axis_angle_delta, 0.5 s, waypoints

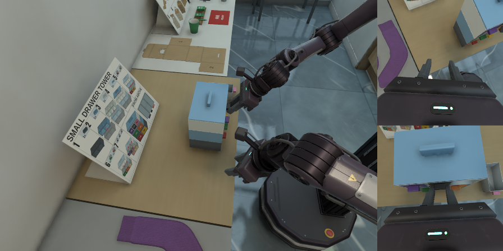R 546 -11 172, 57 -1 -82, 0 -100 1, 27. L 525 258 216, 44 -24 -86, -48 -88 0, 44. Base. Camera 584 577 812, 13 -59 -79, -98 -17 -4

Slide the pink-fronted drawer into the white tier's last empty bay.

right position: 0.0 0.1 -0.1; rotation: -0.11 -0.83 0.55 0.5; gripper: 4.4
left position: 0.1 0.0 0.0
base: 0.0 0.0 0.0
